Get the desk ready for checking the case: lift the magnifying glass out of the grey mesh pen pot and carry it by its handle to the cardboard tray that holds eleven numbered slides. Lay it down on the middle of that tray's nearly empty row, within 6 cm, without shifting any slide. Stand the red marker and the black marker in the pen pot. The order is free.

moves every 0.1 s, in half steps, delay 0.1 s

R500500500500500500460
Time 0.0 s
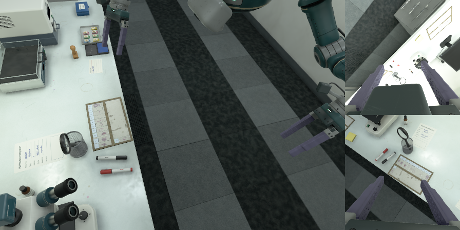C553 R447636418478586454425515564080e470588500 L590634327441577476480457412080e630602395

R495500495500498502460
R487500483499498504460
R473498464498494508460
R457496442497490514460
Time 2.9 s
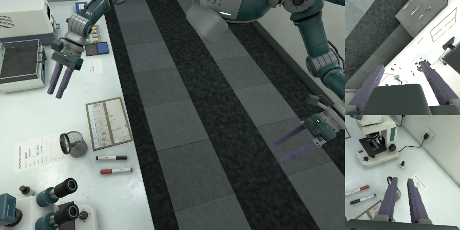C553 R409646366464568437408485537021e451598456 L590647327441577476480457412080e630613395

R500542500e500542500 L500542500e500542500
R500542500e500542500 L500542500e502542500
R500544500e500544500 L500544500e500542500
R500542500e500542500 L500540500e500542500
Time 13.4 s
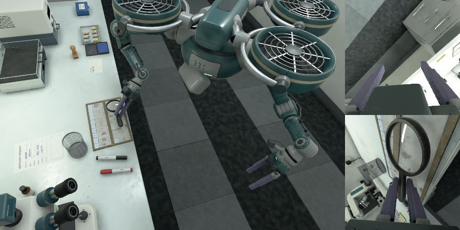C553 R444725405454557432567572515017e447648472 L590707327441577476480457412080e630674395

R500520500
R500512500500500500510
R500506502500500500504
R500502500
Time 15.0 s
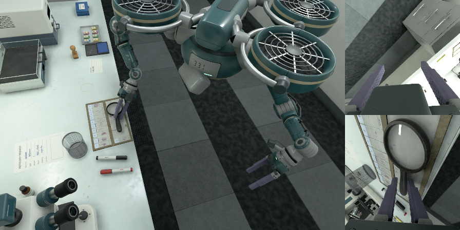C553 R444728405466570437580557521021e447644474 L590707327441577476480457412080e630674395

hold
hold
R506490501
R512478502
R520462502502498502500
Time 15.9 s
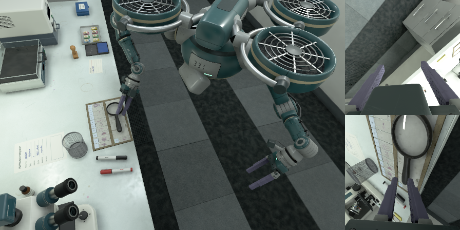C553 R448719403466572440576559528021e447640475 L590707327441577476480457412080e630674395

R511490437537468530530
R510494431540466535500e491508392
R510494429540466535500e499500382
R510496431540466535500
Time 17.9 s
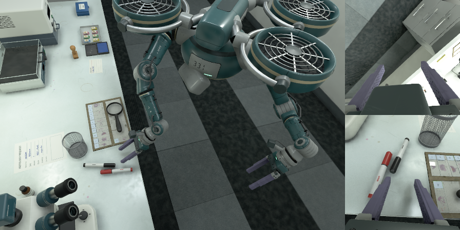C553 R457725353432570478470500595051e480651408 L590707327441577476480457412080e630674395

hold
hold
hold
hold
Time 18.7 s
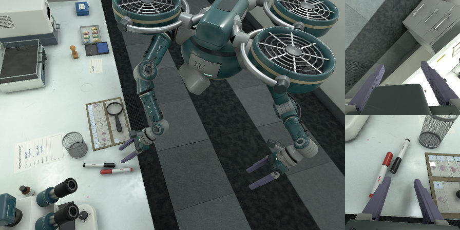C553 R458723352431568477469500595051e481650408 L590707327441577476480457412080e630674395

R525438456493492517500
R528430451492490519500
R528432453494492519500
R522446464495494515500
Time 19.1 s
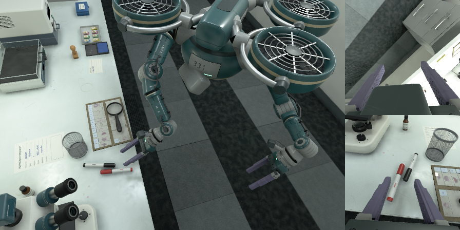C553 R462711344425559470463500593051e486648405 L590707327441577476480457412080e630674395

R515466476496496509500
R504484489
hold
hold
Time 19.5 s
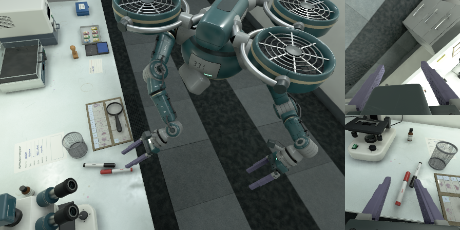C553 R465705339423554468461500592051e491646403 L590707327441577476480457412080e630674395

hold
R500504500 L500504500
R500516500e502516498 L500516500e500516500
R502534500e502532498 L500534500e500534500
R502548500e502546500 L500548500e500546500
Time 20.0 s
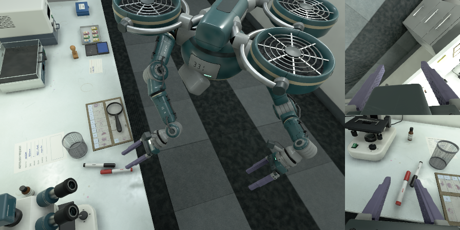C553 R465708339423554468461500592051e491647403 L590709327441577476480457412080e630675395

R500556500e506554501 L500556500e498548502
R498552500e504550501 L500550500e500546502
R500546500e500546500 L500546500e500544500
R500542500e498542500 L500542500e500544500
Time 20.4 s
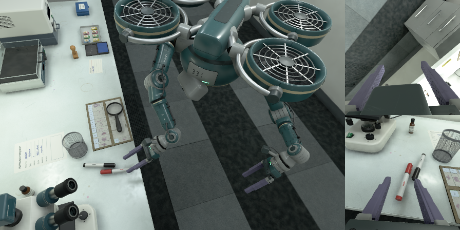C553 R465718339423554467461500592051e492657403 L590720327441577476480457412080e629685396

R500538500e496538499 L500538500e500542498
R498524500e494528499 L500524500e503534496
hold
R500500500
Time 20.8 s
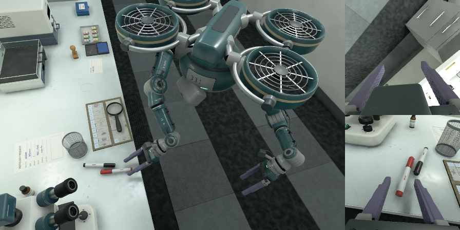C553 R465725339423554467461500592051e491665403 L590727327441577476480457412080e630694395

hold
hold
hold
L500502500
R500506500
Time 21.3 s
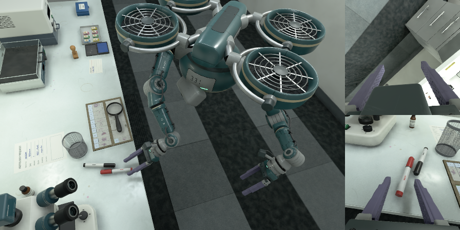C553 R465725339423554467461500592051e491665403 L590726327441577476480457412080e630694395

R498510500
R498512498
R498510498
R498510498
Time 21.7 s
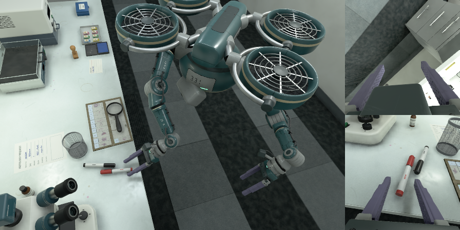C553 R465727339423554468461500592051e492667403 L590727327441577476480457412080e630694395

R496512499
R496512497500502500500
R498512498
R500512498
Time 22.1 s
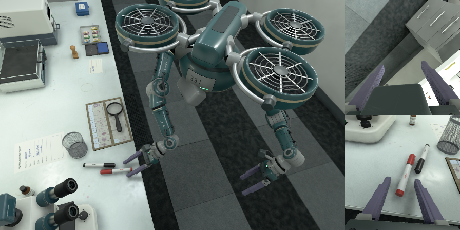C553 R464729339422554468462500593051e493669403 L590727327441577476480457412080e630694395

R498512500
R496512499
hold
hold
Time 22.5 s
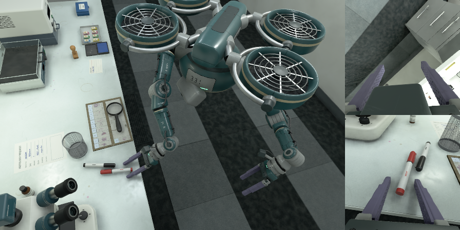C553 R464731339422554468462500593051e496671404 L590727327441577476480457412080e630694395

R500502500500500500460
R500502500500500500460
R500502500500500500460
R500502500500500500460
R500502500500500500460
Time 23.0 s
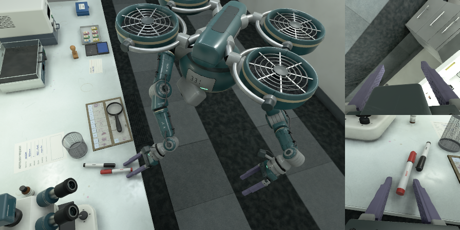C553 R464731339422554468462500593036e496672404 L590727327441577476480457412080e630694395

hold
hold
hold
hold
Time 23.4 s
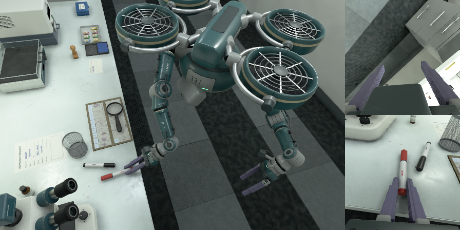C553 R464731338422554468462500593016e496672404 L590727327441577476480457412080e630694395

hold
R500490502
R498474502500502498500
R496442499497506495500
R494418499494510491500e452446496
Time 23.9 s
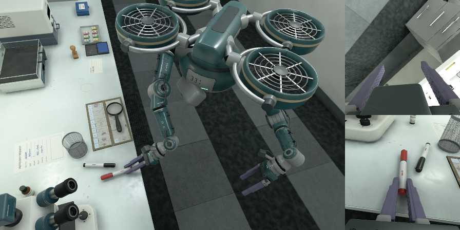C553 R464728339423555469463501593016e492667403 L590727327441577476480457412080e630694395

R488406500486516481500e440436502
R482410500479524471500
R477426502474530466500
R473442503471534462500
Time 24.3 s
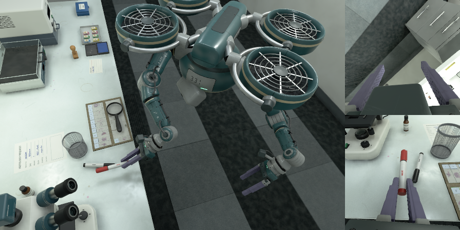C553 R461710339428563472477516596016e481655404 L590727327441577476480457412080e630694395

R468452506469534459500
R464456507469534459500
R459458510469534459500
R457456512470536457500
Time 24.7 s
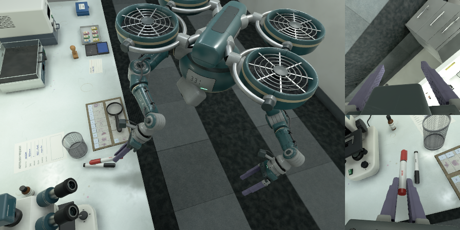C553 R455701340440575473504537593016e473650408 L590727327441577476480457412080e630694395

R452456515470536457500
R450458516471534460500
R447460520471534460500
R446460524469536459500
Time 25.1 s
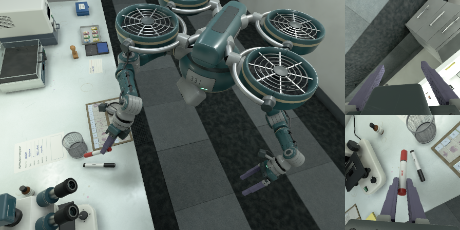C553 R444691343459585467544550575016e460646419 L590727327441577476480457412080e630694395

R443462527469536459500
R441466531469534459500
R438470536469534459500
R437472538469534459500
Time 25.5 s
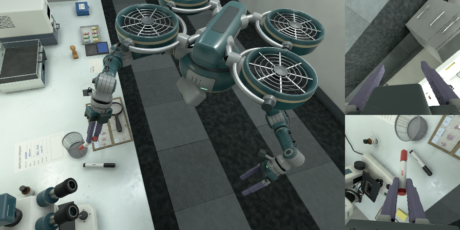C553 R432683349476586456574546549016e452647430 L590727327441577476480457412080e630694395

R437474540471536460500
R436476542471536460500
R436480544469534459500
R437484549469534459500
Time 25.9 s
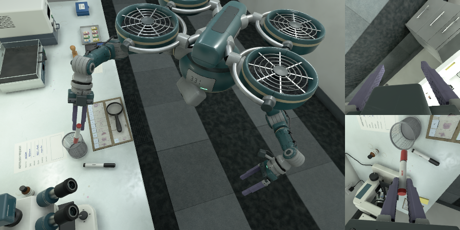C553 R419677358488581442594528519016e447649442 L590727327441577476480457412080e630694395

R446494546473530464500
R455504540478526469500
R468510528484520478500
R480510516491512486500
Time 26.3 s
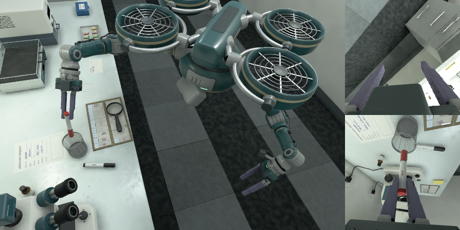C553 R409677367494571430600504496016e444652451 L590727327441577476480457412080e630694395

R491508506495506493500
hold
hold
hold
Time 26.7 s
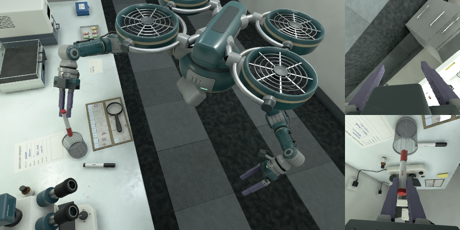C553 R407678368494569428600500491016e444653452 L590727327441577476480457412080e630694395

R500508500
R500522498
R501542496
R501556494500498500500
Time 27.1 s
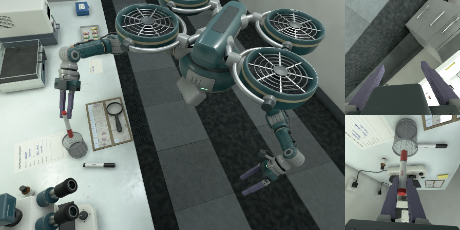C553 R407682368494569428600500492016e444655453 L590727327441577476480457412080e630694395

R501568494
R500572492
R500570492500500502500
R500566492
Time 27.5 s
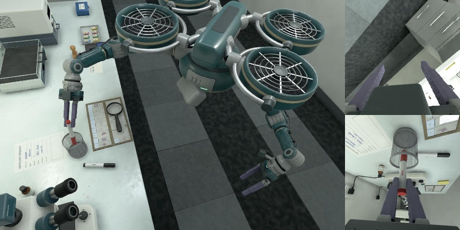C553 R407697366495569428600500493016e445660453 L590727327441577476480457412080e630694395

R501556494
R499544496
R498530498
R500518498500500500514
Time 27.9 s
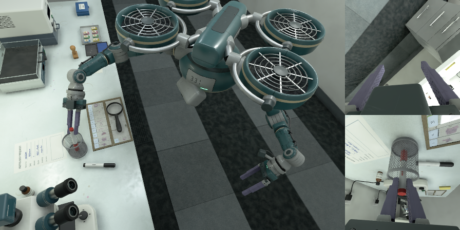C553 R407706365494569428600501493016e446664452 L590727327441577476480457412080e630694395

hold
hold
hold
hold
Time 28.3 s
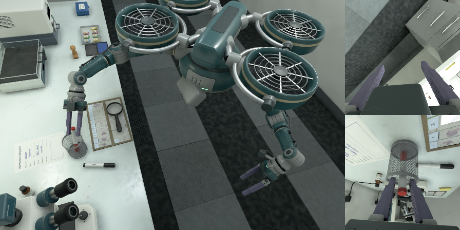C553 R407707365494569427600500493030e446665451 L590727327441577476480457412080e630694395

hold
hold
R499490504
R500476508
R499456514
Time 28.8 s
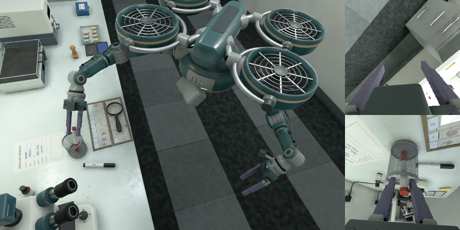C553 R407706366494569428600501493030e446664452 L590727327441577476480457412080e630694395

R500440518
R504440519504496503500
R509450514508492510500
R516476501515486517500e498476498
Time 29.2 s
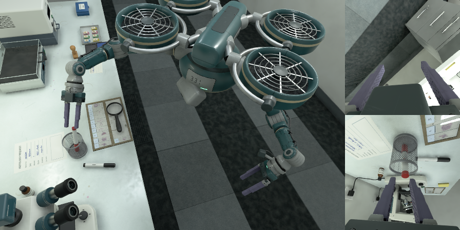C553 R408695369494570429600502494030e445659456 L590727327441577476480457412080e630694395

R524500493520478524500
R532518484526472532500
R535526480529468538521
R535528478531466541500
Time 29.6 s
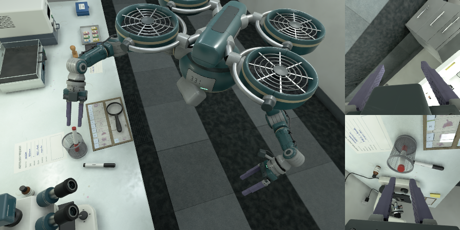C553 R412694368492577437598518509030e445657453 L590727327441577476480457412080e630694395

R535528478533466541500
R535526478533466539500
R535524478533468539500
R533524480533468539500
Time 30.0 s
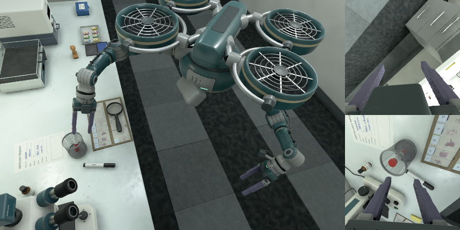C553 R419700363481586453584539538051e446657444 L590727327441577476480457412080e630694395

R533524480531466541500
R533522478531466541500
R533522478533466541500
R533522476533468539500
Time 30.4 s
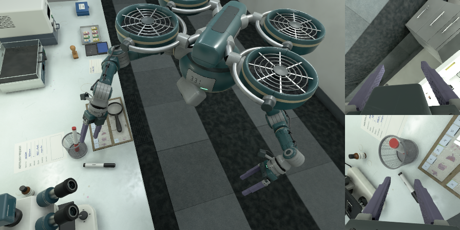C553 R426705359465587467558548566051e450657434 L590727327441577476480457412080e630694395

R531522478531468539500
R531520478531468539500
R533520476533466539500
R534520474533466539500
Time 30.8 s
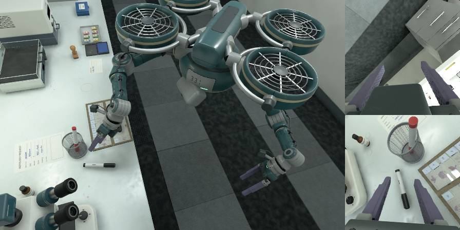C553 R432709354447581476526543587051e457658424 L590727327441577476480457412080e630694395

R534520474531466541500
R532524474531466541500e552514455
R534532474531468539500e557518458
R529544475528472534500
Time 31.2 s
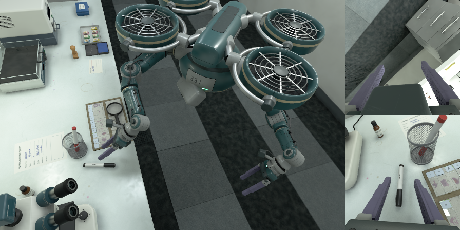C553 R439714349430568479493523597051e467661414 L590727327441577476480457412080e630694395

R527554479523474529500
R519546486516482522500
R512530492510488512500
R505514497505494505500
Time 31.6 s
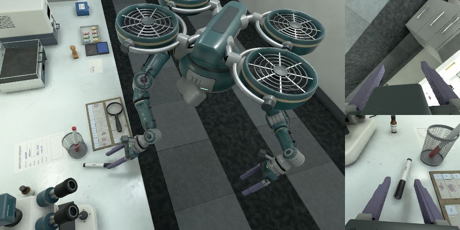C553 R445724344420555476472502596051e480669408 L590727327441577476480457412080e630694395

hold
hold
hold
R500502498
R498506498
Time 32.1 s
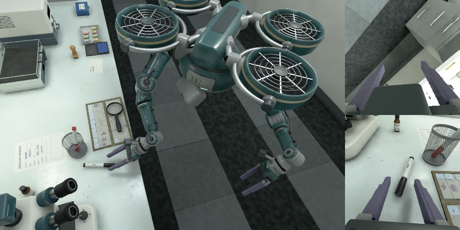C553 R445725344420555475471500596051e480669408 L590727327441577476480457412080e630694395

R498510498
R498512500
R498514500
R498512500
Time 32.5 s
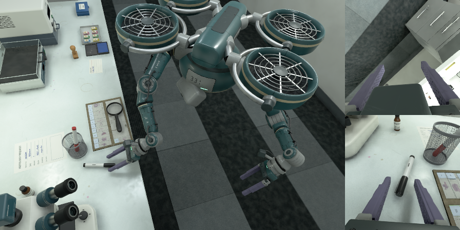C553 R445727344420555475471500596051e482671407 L590727327441577476480457412080e630694395

R498512498
R498512498
R498512498
R498512498
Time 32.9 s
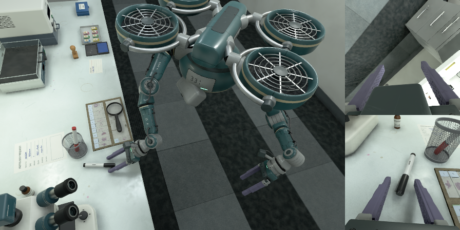C553 R444730343420555476471500596051e484673407 L590727327441577476480457412080e630694395

R498512498
R498508500
hold
R500500500500502500500
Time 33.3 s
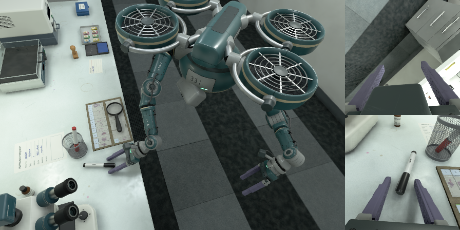C553 R444731343420555475471500596051e486674407 L590727327441577476480457412080e630694395

R500500500500502500460
R500500500500500500460
R500500500500500500460
R500500500500500500460
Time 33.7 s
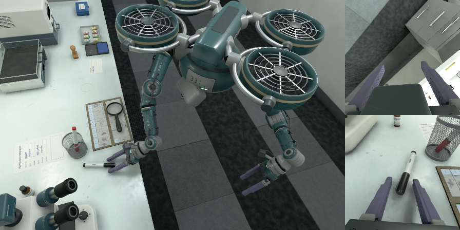C553 R444731343420555476471500596035e487674407 L590727327441577476480457412080e630694395

R500500500500500500465
R500500500
hold
hold
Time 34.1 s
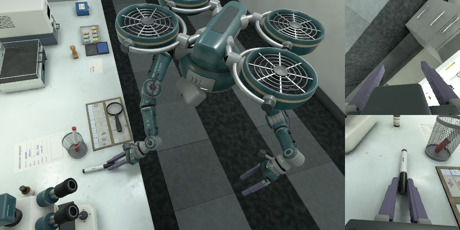C553 R444731343420555476471500596019e487674407 L590727327441577476480457412080e630694395

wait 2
R500488500
R500472498
R498444498497504495500
R498422498492508490500
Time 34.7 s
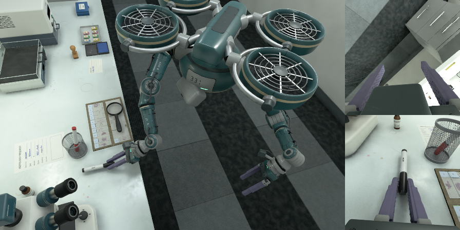C553 R444726343420555476472501596019e482670407 L590727327441577476480457412080e630694395

R495408497486516481500
R493410495479522473500
R491424494474528466500
R487440493471532463500
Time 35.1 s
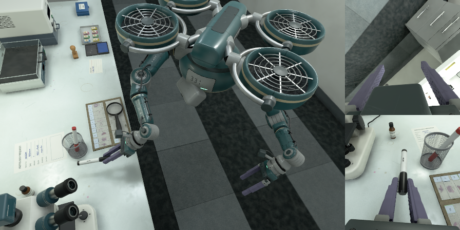C553 R443710342426564478485516598019e476661408 L590727327441577476480457412080e630694395

R482450496469534461500
R480454498467534461500
R475456501467534461500e472468517
R471456502467532461500e470470518
